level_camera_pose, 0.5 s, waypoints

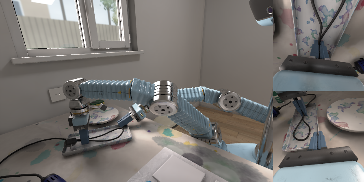R -101 326 567, -86 45 -24, -27 0 96, 6. L -240 331 460, -5 100 -1, 25 0 -97, 8. Camera 348, -2 28 96, 100 7 0
R475581392414545476473500596006 L440583365495600499525500403008

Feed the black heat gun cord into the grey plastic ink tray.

R474582392414545476473500596007 L440584365496600500525501403003
